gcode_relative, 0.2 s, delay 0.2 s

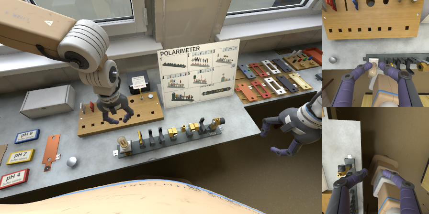R 277 -329 212, -1 0 -100, -95 -32 1, 35, tips 0 -26 146, 0 25 147. L 325 179 181, -1 3 -100, 33 -94 -3, 13, tips 0 15 146, 0 -15 146. Base. Head 5 56. Camera 88 5 644, 56 5 -83, 9 -100 0

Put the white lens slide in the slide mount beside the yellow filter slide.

T1 G91 G1 X0.0 Y0.0 Z0.0 A0.0 B0.0 C0.0 S34.8
T2 G91 G1 X20.4 Y43.1 Z-6.3 A0.0 B0.0 C0.0 S13.3
